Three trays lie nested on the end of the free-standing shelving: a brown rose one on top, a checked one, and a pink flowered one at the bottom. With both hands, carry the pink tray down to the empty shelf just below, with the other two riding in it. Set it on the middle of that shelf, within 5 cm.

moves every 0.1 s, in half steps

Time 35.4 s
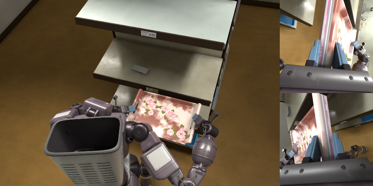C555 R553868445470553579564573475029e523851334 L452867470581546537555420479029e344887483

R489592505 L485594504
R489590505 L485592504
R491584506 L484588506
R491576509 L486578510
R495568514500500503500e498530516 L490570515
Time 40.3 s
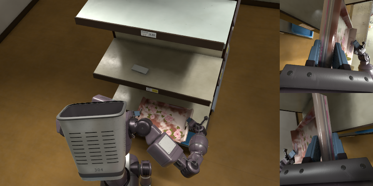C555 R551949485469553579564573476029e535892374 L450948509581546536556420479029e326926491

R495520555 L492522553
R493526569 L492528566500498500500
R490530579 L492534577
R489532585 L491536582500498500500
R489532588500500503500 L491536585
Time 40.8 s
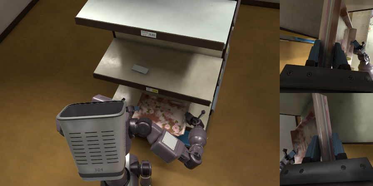C555 R550957502469553579565573476029e542900391 L449956525581546536555419479029e327921497

R491532589 L491536585
R491532589500498503500 L491534585500496500500
R490530591 L491534585
R491530589e492542587 L493534586
R492528587 L493530586
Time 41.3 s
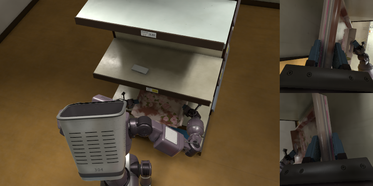C555 R548969527468554578565572477029e543911415 L446967549581546537555419480029e334915505

R493524583 L494526581500498503500
R493516579 L494520577
R496512568 L497516567
R498512555 L498516555
R499516539 L498520540
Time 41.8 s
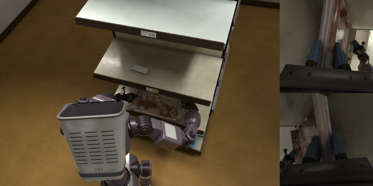C555 R547977549467554578565572477029e539918436 L445975571581546537555419480029e347908512

R499518526 L499522526
R498518513 L498522513
R498512506 L500516507
R500508500 L499512502
R500506500 L499510502
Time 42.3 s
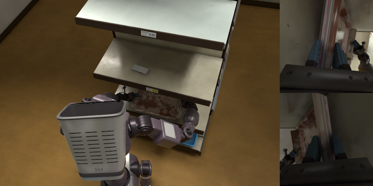C555 R547983553467554578565573478029e535921443 L445981575581546537555419480029e355909511

R498504499 L498508499
R500500497 L498504499
hold
R500494497
hold
hold
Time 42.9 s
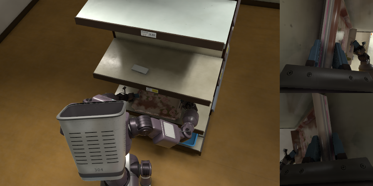C555 R546985553467554578565573477029e534922444 L445983575580546538556419480029e357910510

hold
hold
R500496497 L498500499
R500500497 L498504499
R501506498 L498510499
R501510498 L498514499
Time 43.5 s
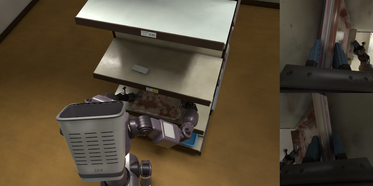C555 R546985553467553578565573477029e533922445 L445983575580546538556419480029e358910509

R500500500500500500500 L500500500
hold
hold
hold
hold
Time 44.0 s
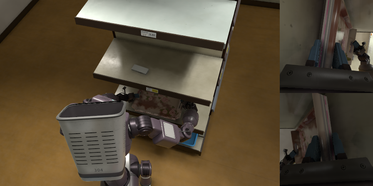C555 R546985553467553578565573477029e533922444 L445983575580546538556419480029e358910510

hold
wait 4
R501500498500500503500 L498498499
R500498497500500503523 L498498499500500500523
hold
hold
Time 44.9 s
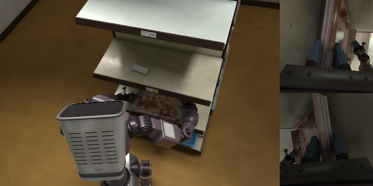C555 R546985553467553578565573477040e533922444 L445983575580546538556419480030e357911510

R500498500
hold
L499498502
R501498498
R502494494 L496496499
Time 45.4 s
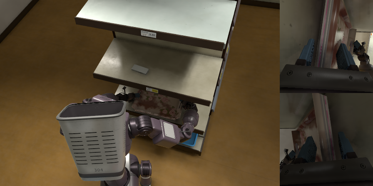C555 R547984553467553578564573477052e533922444 L445983575580546538556419480052e357910510

R505490486 L489494495
R510482475 L480488491
R515474464 L469482485
R520466451 L452474478
R526460440 L439466472
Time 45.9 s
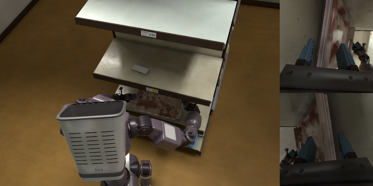C555 R551978543467553578564573477052e538919434 L436978571580546538556420480052e343910511

R531456436 L430460470500500500500
R532460437 L428460473
R530466448 L435466478
R525474459 L447472485
R518484471 L464480489
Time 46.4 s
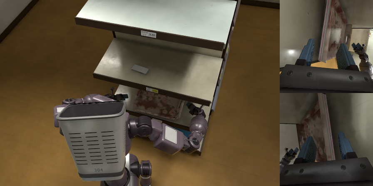C555 R558969530467553578564573477052e544911419 L421969565580546538556420480052e320905509

R510490483 L477486494
R505494493
hold
hold
hold
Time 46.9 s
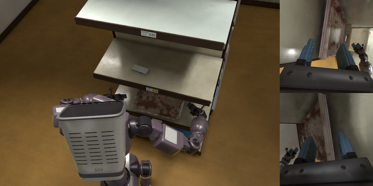C555 R559968528467553578564573477052e544910417 L418968564580546538556420480052e316903508

L500500500
hold
hold
hold
hold
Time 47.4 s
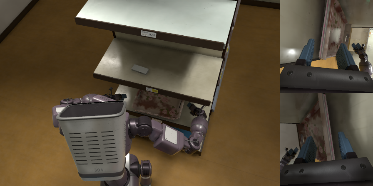C555 R559968528467553578564573477052e544910417 L418968564580546538556420480052e316903508

done
